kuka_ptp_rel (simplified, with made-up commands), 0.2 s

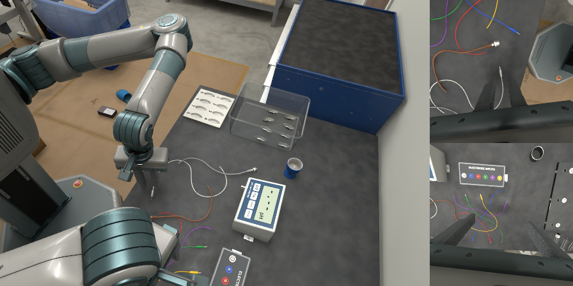R joints 115 15 -103 61 -66 97 -135, 717 -104 210, 0 0 -100, 0 -100 0, 128. L joints 106 35 -100 117 -79 84 -166, 519 139 50, 0 0 -100, -91 -41 0, 27. Torso joints 528. Camera 829 -142 760, -23 57 -79, 90 43 5

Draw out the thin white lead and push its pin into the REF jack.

L: PTP_REL {A1 -0.94, A2 0.32, A3 -0.44, A4 0.65, A5 -1.62, A6 -0.87, A7 0.43}
L: GRIP(17.8)
